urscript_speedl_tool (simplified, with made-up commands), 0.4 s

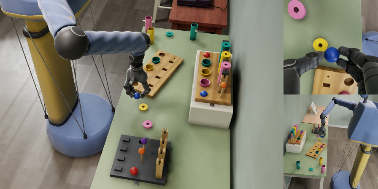R -16 1256 1273, 1 100 -1, -91 1 41, 29, tips 0 -26 176, 15 26 178, -15 25 178. Base. Camera 1353, 0 70 71, 100 -1 0

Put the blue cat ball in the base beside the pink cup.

speedl(in_tool([-0.197, 0.110, -0.003, -0.01, 0.00, 0.21]), a=5)
rq_move(233)
set_thumb([0.000, 0.012, -0.003])
set_index([0.000, -0.009, 0.000])
set_middle([0.000, -0.007, -0.001])
set_base([0.000, 0.000, 0.000])
